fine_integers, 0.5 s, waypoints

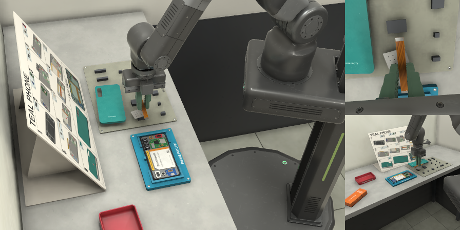R 453 195 52, 0 0 -100, -91 -41 0, 12. Camera 285 1229 1060, 6 -71 -71, -99 -14 6
45345,19465,5203,26357,-17067,74,1158

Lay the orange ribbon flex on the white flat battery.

38932,30091,5216,26368,-17060,-91,901
